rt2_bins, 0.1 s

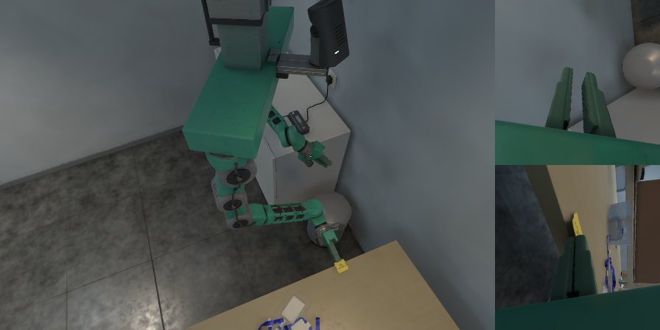R 395 -270 759, 56 -76 -31, 18 -25 95, 0. L 298 92 944, 76 -1 -65, -65 2 -76, 14. Base. Camera 231 -712 2047, -22 54 -81, 97 24 -9

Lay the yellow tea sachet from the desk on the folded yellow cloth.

0 128 130 136 130 131 136 255 128 128 128 128 128 128 220 128 128 128
